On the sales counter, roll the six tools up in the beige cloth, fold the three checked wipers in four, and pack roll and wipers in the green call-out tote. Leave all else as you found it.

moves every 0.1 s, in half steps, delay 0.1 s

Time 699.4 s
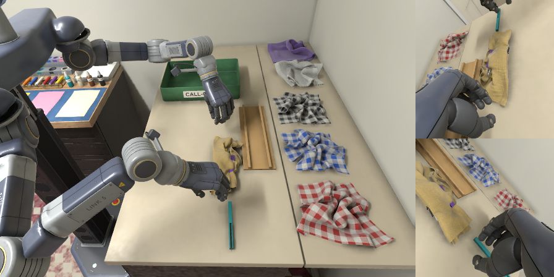C544 R491642346508600503595491530025t515527625i521566626m504566626r488567622l472569609e401619295 L497643420500600501452499588021t515471624i521435626m504435625r488435622l473432610e441617501

R492498500500498500500 L507504484500474500500r500489500l500489499
R490496500 L509504482498470498500t500505500
R488496500500498500500 L511504482498468498500
R488496500 L509504482500466500500
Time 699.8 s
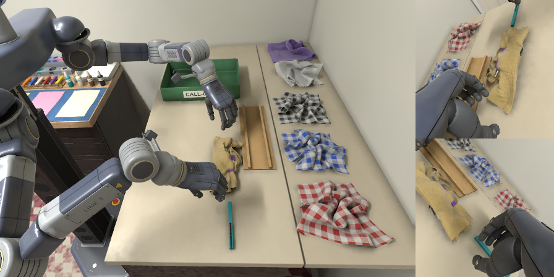C544 R489642345508600503594491532025t515527625i521566626m504566626r488567622l472569609e399619294 L500644416500600500433500574050t515485624i521421626m504421625r487421622l473419609e443617499

R488496500500498500500 L511504480500468498500e513488480
R488496500 L511506482500470498500e513488478
R486496499500496500500 L509508484500470500500e511494478
R486496499 L507512486500474500500
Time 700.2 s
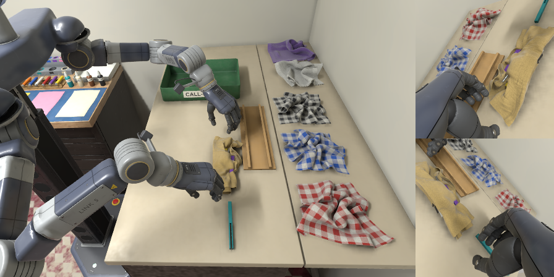C544 R487641345508600503594491533025t515527625i521566626m504566626r488567622l472569609e398619294 L502646412500600500418500558050t515486624i521421626m504421625r487420622l473418609e445615495

R486496497500498500500 L504518488500480500500
R486496499 L504520490500484500500
R486496499500498500500 L504518492500486500500
R486496499500496500500 L502518494500490500500
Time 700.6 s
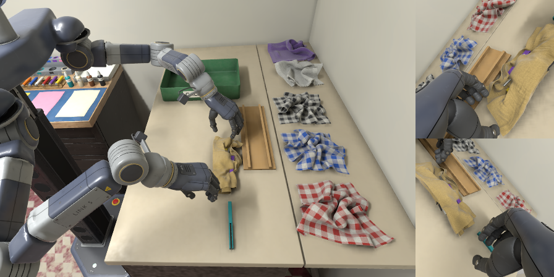C544 R485641344508600503593491535025t515527625i521566626m504566626r488567622l472569609e396620293 L504650409500600500411500545050t515486624i521421626m504421625r487420622l473418609e446615491

R488496500 L500518498
R488494500500498500500 L498516502
R488494500 L498516502
R490496502498498500500 L498514502
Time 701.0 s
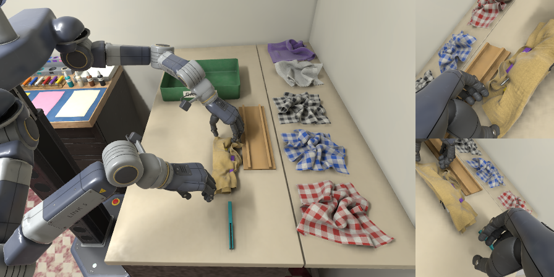C544 R482640344508600503593491537025t515527625i521566626m504566626r488567622l472569609e394620293 L504654409500600500409500542050t515486624i521421626m504421625r487420622l473418609e446617490

R492498502 L498512502
R494498500500498500500 L498510502
L498506502
R496498502 L498502502
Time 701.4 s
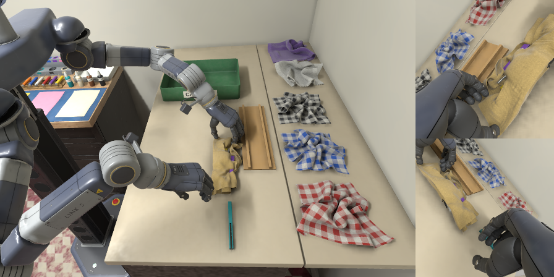C544 R481640343508600503592491538025t515527625i521566626m504566626r488567622l472569609e393620292 L504657408500600500409500542050t515486624i521421626m504421625r487420622l473418609e446619490

hold
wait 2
L498500502
L498502502
L498504502
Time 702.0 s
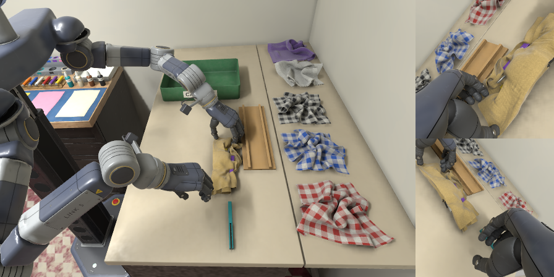C544 R481640344508600503592492538025t515527625i521566626m504566626r488567622l472569609e393621292 L504657409500600500409500542050t515486624i521421626m504421625r487420622l473418609e446620490

L498504502
hold
L498504502
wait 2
Lt500493500i500505500m500505500r500505500l500506500
L498506502
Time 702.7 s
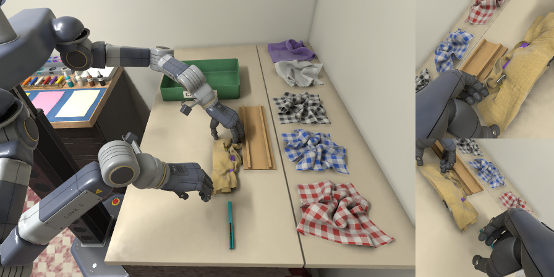C544 R481640344508600503592492538025t515527625i521566626m504566626r488567622l472569609e393620292 L504658408500600500409500542050t515486624i521421626m504421625r487420622l473418609e446620489

Li500506500r500505500l500506500
Lt500495500i500506500m500505500r500505500l500506500
Lt501495500i500506500m500505500r500505500l500506500
Li500506500r500505500l500506500
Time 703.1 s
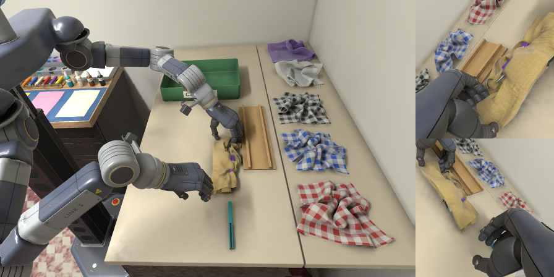C544 R481639344508600503592491538025t515527625i521566626m504566626r488567622l472569609e393620292 L504657408500600500409500542040t514481624i521427626m504426625r488426622l473425609e446620489

Lt501495500i500506500m500505500r500505500l500505500
L498504502t500495500i500506500m500505500r500505500l500505500
Lt500495500i500506500r500505500l500505500
L498506502t500494500i500507500m500505500r500505500l500504500
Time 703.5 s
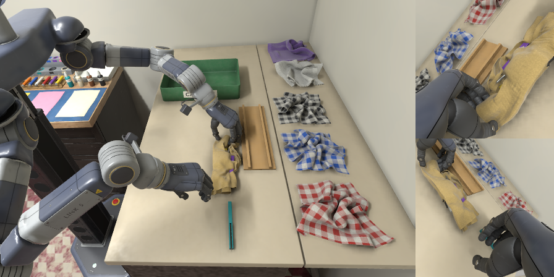C544 R481640344508600503592492538025t515527625i521566626m504566626r488567622l472569609e393621292 L504657409500600500409499542030t515478625i521434626m504433625r488433622l473432609e446620489

Lt500494500i500507500m500505501r500505500l500504500
Lt501494499i500507499m500505500r500505500l500504500
Lt501493500i500507500m500505500r500505500l500504500
Lt501494500i500507500m500506500r500505500l500504500
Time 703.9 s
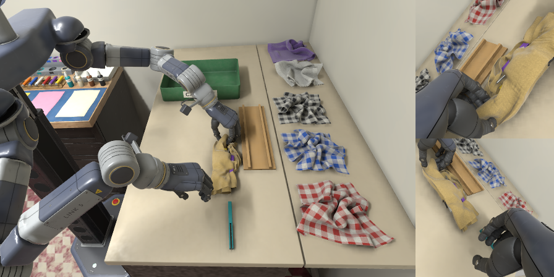C544 R481639344508600503592491538025t515527625i521566626m504566626r488567622l472569609e393620292 L504657408500600500409500542017t515473624i521442626m504439625r488439622l473438609e446620489

Li500506500r500505500l500504500
Lt500494500i500508499m500505500r500505500l500504500
Lt500493500i500507498m500506500r500506500l500504500
Lt500493499r500506500l500504500
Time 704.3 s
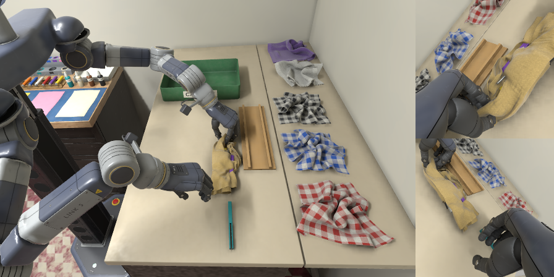C544 R481639344508600503592491538025t515527625i521566626m504566626r488567622l472569609e393620292 L504657408500600500409500542008t515469625i521448626m504445626r488445622l473443609e446620489

Lt500497499m500506500r500506500l500504500
L500506504t501494498m500501499r500505500l500506500
Lt502479493i499510496m500504497
Lt504466486i498517492m501507495
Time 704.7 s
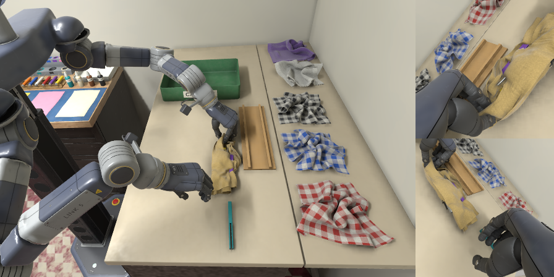C544 R481640344508600503592491538025t515527625i521566626m504566626r488567622l472569609e393620292 L504657408500600500409500542003t515468625i521451625m504450626r487452622l473448609e446620489

Lt506457478i497522488m501510494
L498506502i496522489
L498506502t506459479
hold
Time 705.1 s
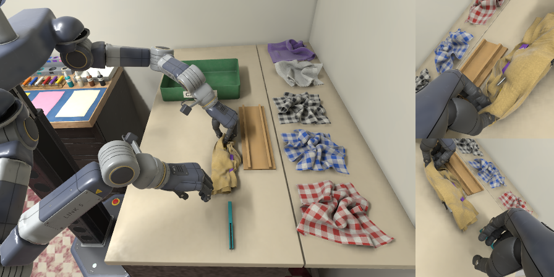C544 R481639344508600503592491538025t515527625i521566626m504566626r488567622l472569609e393620292 L504657408500600500409500542000t515465625i521450626m504450625r487453622l473451609e446620490

Lt506459479m501510495
Li496523488
hold
L498508502t505459478
hold
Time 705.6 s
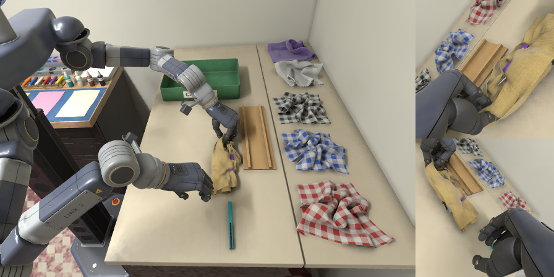C544 R481639344508600503592491538025t515527625i521566626m504566626r488567622l472569609e393620292 L504657409500600500409500542000t515465625i522450626m505450625r487453622l473451609e446620490

hold
hold
hold
L498506502
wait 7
L498502502
hold
L496498502
L496492502
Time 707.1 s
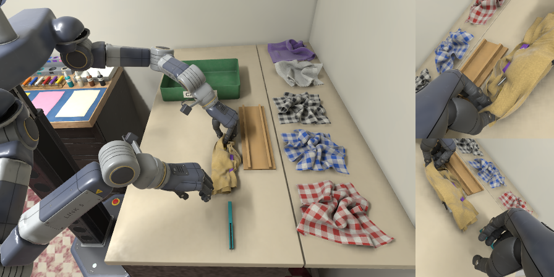C544 R481640344508600503592492538025t515527625i521566626m504566626r488567622l472569609e393620292 L504657409500600500409500542000t515465625i522450626m505450625r487453622l473451609e446620490

R498498502 L496488502
L496482504
L494480506500500498500
L492480510498502498500
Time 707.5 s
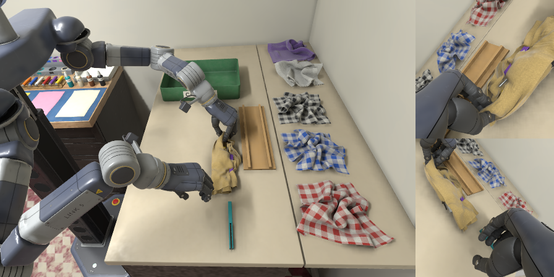C544 R481640344508600503592492538025t515527625i521566626m504566626r488567622l472569609e393620292 L504654409500600500409500542000t515464625i522450626m505450625r487453622l473451609e446619490

L487482514498504496500
L485482515498504496500
L483484519496504496500
L481482521496506494500
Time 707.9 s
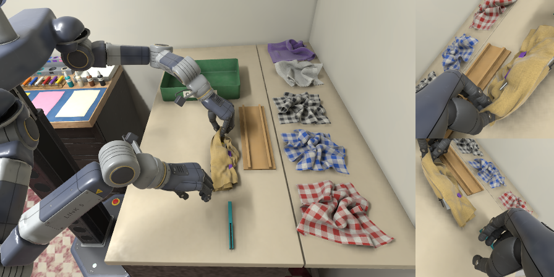C544 R481640344508600503592492538025t515527625i521566626m504566626r488567622l472569609e393620292 L502651412503600499410503544000t515464625i522450626m505450625r487453622l473451609e445619493

L481482521496506494500m500511494
L481484521496506496500
L481484521498508496500
L481482521498508494500e485498527
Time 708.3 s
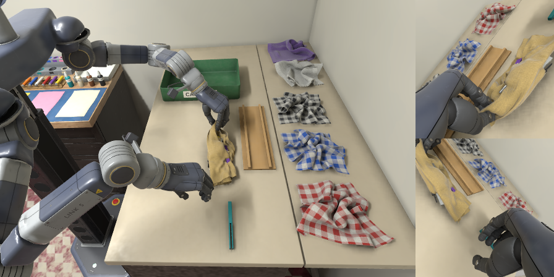C544 R481640344508600503592492538025t515527625i521566626m504566626r488567622l472569609e393620292 L498647416507600496413508548000t516464625i522449626m507450625r487453622l473451609e441620500

L481482519496506494500e485498527
L481480519496506494500
L483480519496506494500
L483480517496504494500
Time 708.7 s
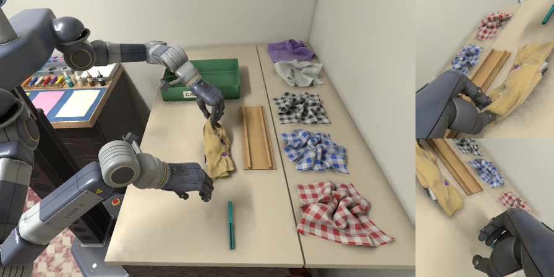C544 R481640344508600503592492538025t515527625i521566626m504566626r488567622l472569609e393621292 L494643420512599493416514553000t516464625i522449626m508450625r487453622l473451609e436621507

L483478515496504496500
L483476515494504496500
L483476515494504494500
L483476515496504494500
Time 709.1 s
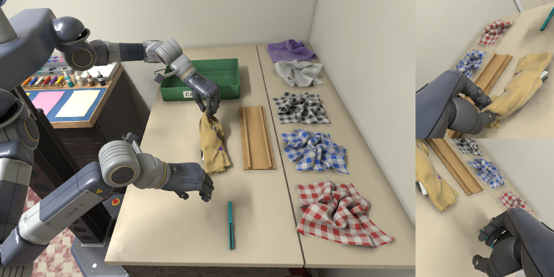C544 R481640344508600503592492538025t515527625i521566626m504566626r488567622l472569609e393621292 L491638423516598489418519554000t516464625i522449626m508450625r487453622l473451609e434621510

L483476513496504494500
L483476513494504494500
L483476513494504494500
L483476513496504494500e483500519
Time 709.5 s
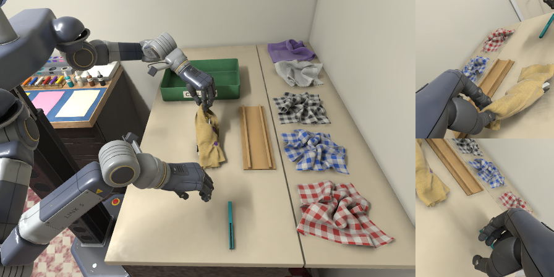C544 R481640344508600503592492538025t515527625i521566626m504566626r488567622l472569609e393621292 L488632426521597485421526556000t516464625i522449626m508450625r487453622l473451609e429623515

L485478513496504494500e485496515
L490482512496504496500e487500514
L492488508498502496500
L494492504498502498500
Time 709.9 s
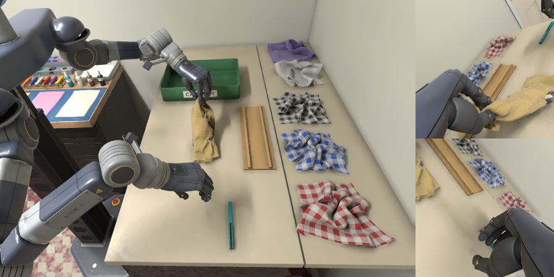C544 R481640344508600503592492538025t515527625i521566626m504566626r488567622l472569609e393621292 L486629428524595482424530557000t516464625i522449626m508450625r487453622l473451609e427622518

L496494502
hold
hold
hold
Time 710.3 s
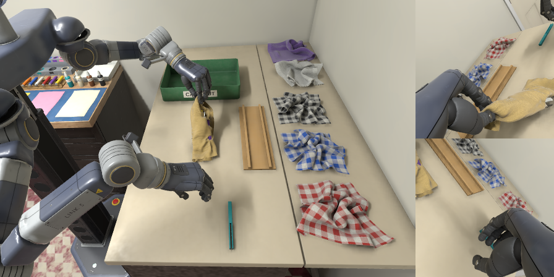C544 R481640344508600503592492538025t515527625i521566626m504566626r488567622l472569609e393621292 L486628428524595481424531558000t516464625i522449626m508450625r487453622l473451609e426622518

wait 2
L498496500500500498500
L496494500
L496490498498500498500
L498486498496502496500
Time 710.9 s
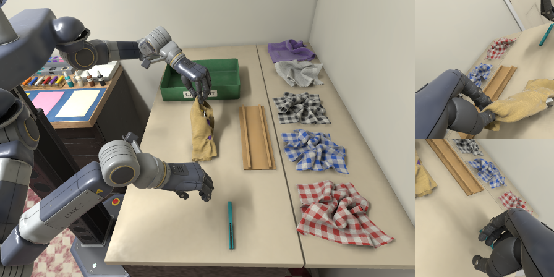C544 R481640344508600503592492538025t515527625i521566626m504566626r488567622l472569609e393621292 L485627428525595481424531558000t516464625i522449626m508450625r487453622l473451609e426622518

L498482496496502494500
L496480496496502494500
L496480494496502496500
L496480494496502496500
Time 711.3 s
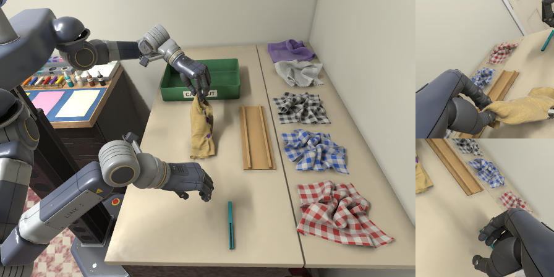C544 R481640344508600503592492538025t515527625i521566626m504566626r488567622l472569609e393621292 L486624427528594479426535558000t516464625i522449626m508450625r487453622l473451609e426622518

L496480496496502494500
L496478496494502494500
L498478496494502494500
L498480496496502496500
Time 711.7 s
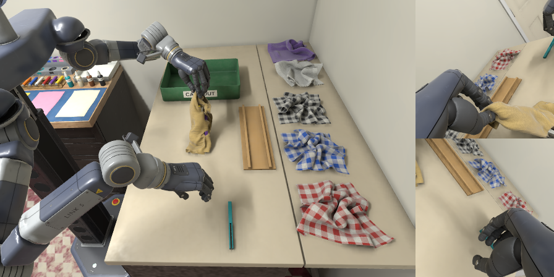C544 R481640344508600503592492538025t515527625i521566626m504566626r488567622l472569609e393621292 L485620426531592475429540557000t516464625i522449626m508450625r487453622l473451609e427622518

L496482496496502496500
L496482496496500496500
L498482496496500496500e502490502
L498482496498502496500e502490504
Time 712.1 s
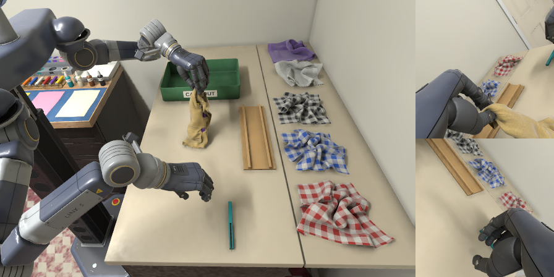C544 R481640344508600503592492538025t515527625i521566626m504566626r488567622l472569609e393621292 L485616424534590472430544557000t516464625i522449626m508450625r487453622l473451609e427622517

L496484498498502496500
L496484498496500496500
L496482498496500496500
L496484496496502496500
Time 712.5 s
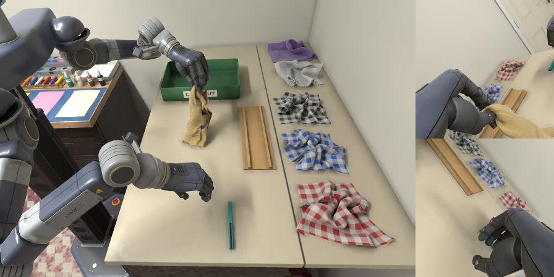C544 R481640344508600503592492538025t515527625i521566626m504566626r488567622l472569609e393620292 L485612423537588470432547556000t516464625i522449626m508450625r487453622l473451609e428620518

L496486496
L498488498498500498500
L498490500
hold
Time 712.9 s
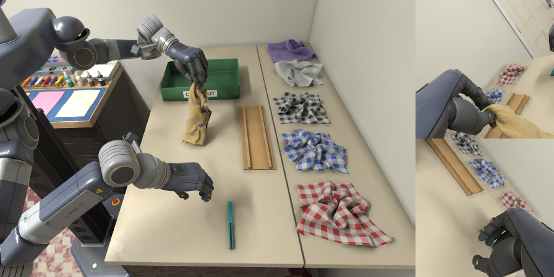C544 R481640344508600503592492538025t515527625i521566626m504566626r488567622l472569609e393620292 L485609422538587468434550556000t516464625i522449626m508450625r487453622l473451609e428620517

hold
L498498502
hold
hold
